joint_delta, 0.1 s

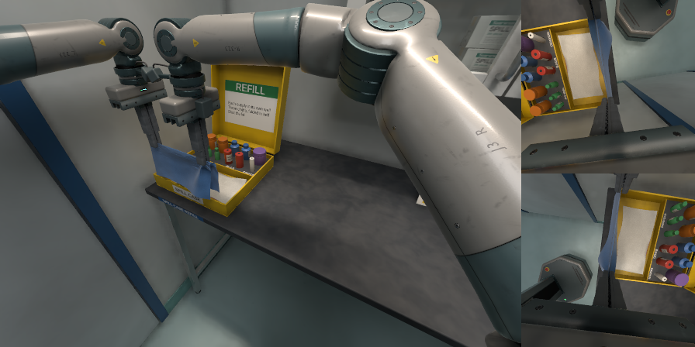R joints 118 -5 -103 67 -59 88 10, 607 131 189, 0 0 -100, 85 -53 0, 2. L joints 117 34 -109 72 -68 94 93, 705 288 189, 0 0 -100, -85 53 0, 2. Torso joints 539. Base. Head -2 36. Camera 143 -1 480, 81 -3 -59, -4 -100 0

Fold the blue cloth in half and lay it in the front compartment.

R508494506528506492532498 L512534499553499501518498 B500500500
